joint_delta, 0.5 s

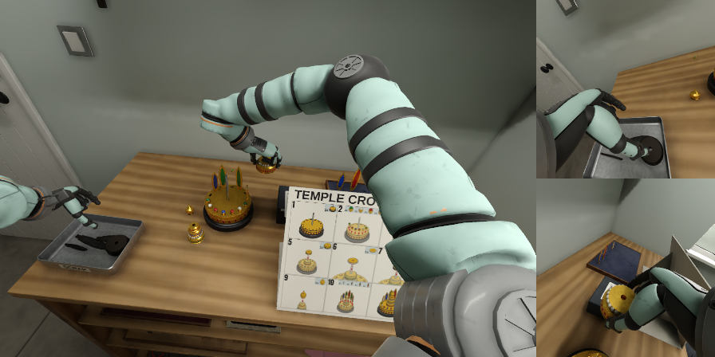R joints 110 53 -120 77 -124 121 -41, 541 -367 211, 25 -27 -93, -73 -68 0, 35, tips 13 7 105, 13 71 106, 5 38 52. L joints 78 38 -68 67 88 -51 58, 655 57 150, -6 -37 -93, -98 17 0, 46, tips 13 1 104, 13 -80 105, 5 -37 62. Torso joints 274. Base. Head -35 35. Camera 116 -51 593, 61 -47 -64, -57 -82 5

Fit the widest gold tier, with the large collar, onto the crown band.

R505320503310525524400485t500510499i501491500m500500501 L500500500500499500501501t500500500i500500500m500500500 B500500500
